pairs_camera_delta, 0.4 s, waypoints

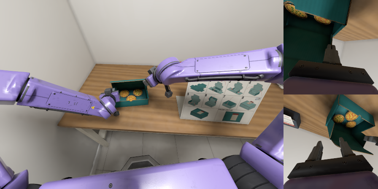R 44 -83 519, -25 -4 97, -76 62 -17, 55. L -178 -23 589, -12 -38 92, -98 17 -6, 2. Base. Camera 583, 0 -63 -78

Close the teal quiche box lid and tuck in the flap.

R: position x=-100 y=-36 z=+13 rotation rx=-13.0 ry=-5.8 rz=-41.5 grip=+22 | L: position x=+0 y=+0 z=+1 rotation rx=-0.1 ry=+0.0 rz=+0.2 grip=-2 | base forward=+0 left=+0 turn_left=+0.0
